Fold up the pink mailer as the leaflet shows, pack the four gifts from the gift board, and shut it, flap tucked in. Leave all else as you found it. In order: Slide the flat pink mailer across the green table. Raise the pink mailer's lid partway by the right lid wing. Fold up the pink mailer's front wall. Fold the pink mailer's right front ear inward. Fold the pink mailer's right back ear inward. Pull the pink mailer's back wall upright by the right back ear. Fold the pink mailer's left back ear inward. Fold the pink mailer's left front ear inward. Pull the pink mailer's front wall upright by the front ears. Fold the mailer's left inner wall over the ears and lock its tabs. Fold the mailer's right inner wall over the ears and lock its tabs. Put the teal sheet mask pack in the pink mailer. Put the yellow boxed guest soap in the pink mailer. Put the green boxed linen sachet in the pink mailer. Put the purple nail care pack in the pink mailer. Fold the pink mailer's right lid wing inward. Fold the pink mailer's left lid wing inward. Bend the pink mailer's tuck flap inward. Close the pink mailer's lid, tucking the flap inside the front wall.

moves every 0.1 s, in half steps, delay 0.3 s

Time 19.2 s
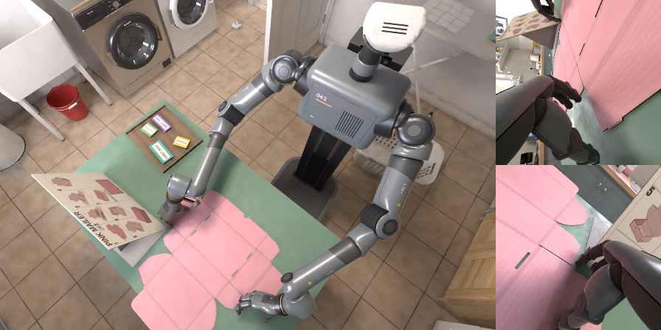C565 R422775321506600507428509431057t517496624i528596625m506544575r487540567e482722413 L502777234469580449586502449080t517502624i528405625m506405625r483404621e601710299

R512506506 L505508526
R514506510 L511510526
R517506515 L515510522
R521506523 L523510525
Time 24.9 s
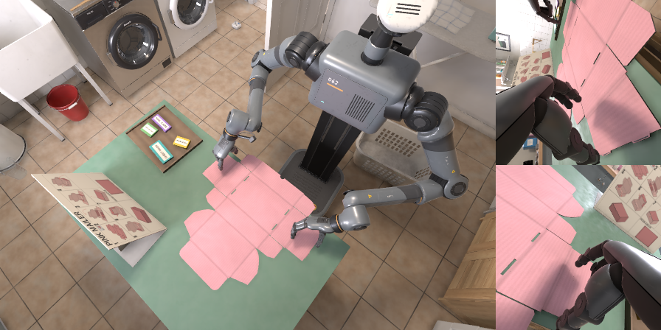C565 R475764383505600506428508431054t517499624i528594625m506544575r487540567e516723482 L554766296469580449586502449080t517502624i528405625m506405625r483404621e673719333

R452484426500490498500t500505500i500494499m500500499r500500499 L497506596496506494500
R443504416498486500500t500499499i500500498m500500499 L489518604494508494500
R443518414498484500500t500500499i500500499m500499500 L487522606494508492500
R445524416498484498500t500508496i499492496m500500499r500500498 L487524606496506492500
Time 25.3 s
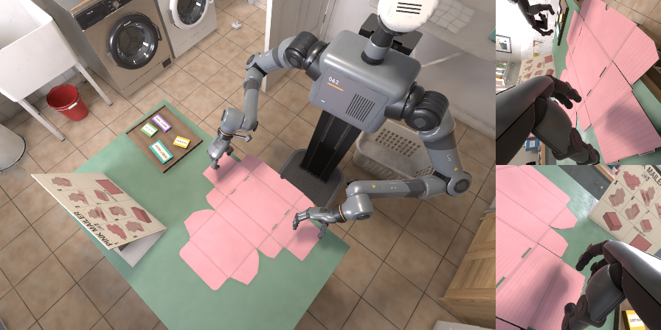C565 R469755374506600507430509429031t517514611i527579613m506544575r487540567e506724471 L556761310469580449585500448080t517502624i528405625m506405625r483404621e676722339

R447524416498486498500t500500497i500500497m500500501r500500501 L487524606496506494500e480540559
R447524414498486500500t500500499i500500499r500500501 L489526602494508492500e480536561
R447526414498484500500t501506499i500495498m500500498r500500499 L489526594494508492500e482528553
R447526414498484500500t500499500i500501500m500501500r500499500 L492534564
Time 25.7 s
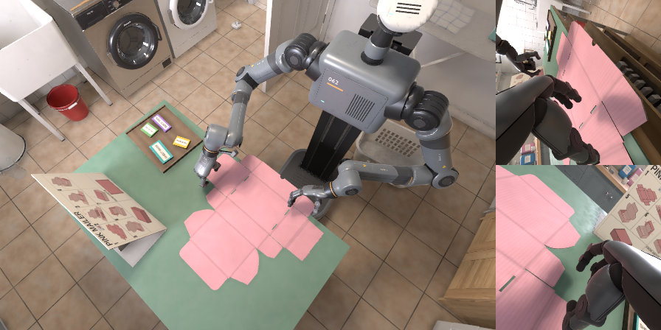C565 R454760353507600507439510421025t517518610i526575612m506544574r487540566e497723453 L552766335471580447582492443080t517502624i528405625m506405625r483404621e672731351

R447526414498484500500t500505499i500495498m500500498r500500498 L497540532500502498500
R449524416498484500500t499496498i500504499m500500501r500500501 L500528510
R451524418498486500500 L500512502
R458522429498488502500 L502510500
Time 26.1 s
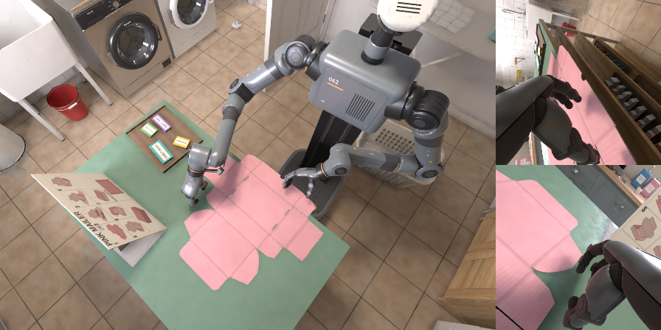C565 R444764337507599508447510416024t518518610i526574611m506544574r487540566e491719432 L551772350472579445580487441080t517502624i528405625m506405625r483404621e669735360

R466518445498490502500m500500501 L502516500
R481510469498494502500 L502520500
R494504490 L502520500
L502518502
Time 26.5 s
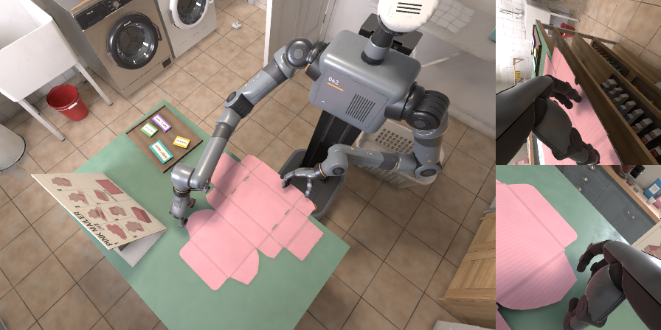C565 R433769321507599508456510411028t517516608i527577609m506544574r487540567e491710409 L551775350471579446579488440080t517502624i528405625m506405625r483404621e670735360

L500516500
hold
R500504500 L502508498
R510506510
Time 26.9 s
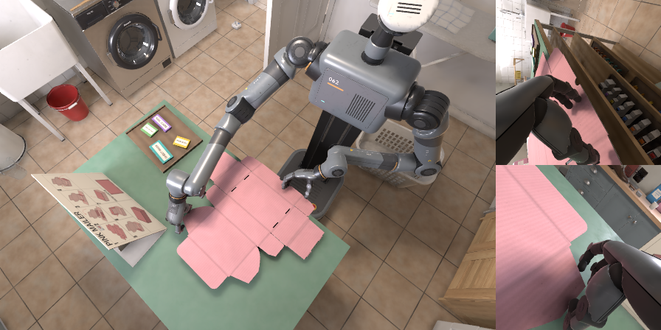C565 R432769318506600507457509410029t517516608i527577609m506544575r487540567e491709407 L551778350471579446579488440080t517502624i528406625m506405625r483404621e670735361

R519506521
R523508527 L502498500
R523508525i500498499 L500488500
R517506515 L498482498
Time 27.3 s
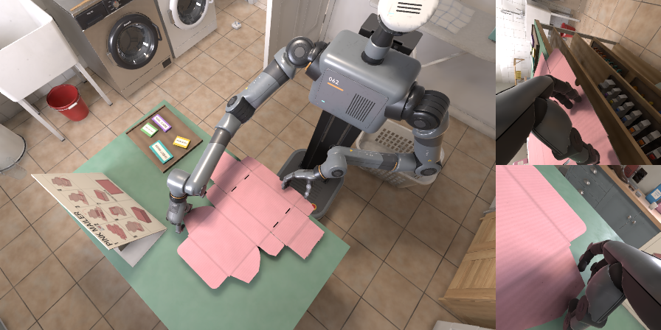C565 R433770320506600507457509410029t517516608i527578610m506544575r487540567e491712412 L551779350471579446579488440080t517502624i528406625m506405625r483404621e670735361

Ri500498499 L498476496
L490460494498502504500
L478450493498504508500
L448462488497510516500
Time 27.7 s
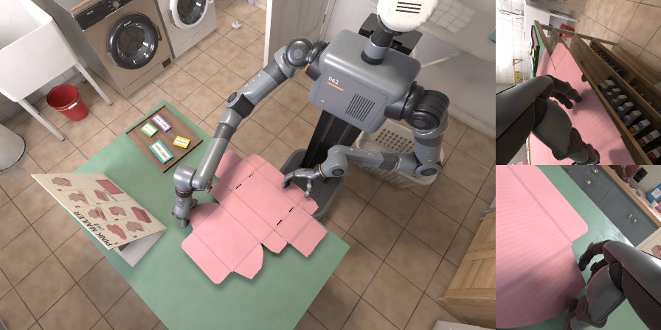C565 R437771324506600507457509410029t517516608i527578609m506544575r487540567e491715418 L551776351472579446579488440080t517502624i528405625m506405625r483404621e670735360

L419480481495516526500
L407490473495520532500
L405494471495520532500
L409498471495518530500
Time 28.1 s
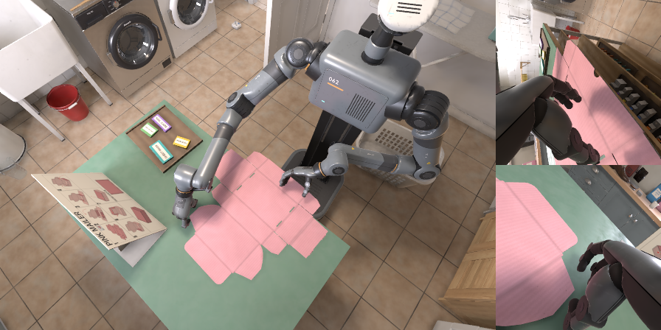C565 R437771324506600507457509410028t517516608i527577609m506544575r487540567e491715417 L543768348461575446577494436080t517502624i528405625m506405625r483404621e664736354

L419506471495516526500
L443520470497510516500
L465530473
R500498502498500498500 L483534485500502502500
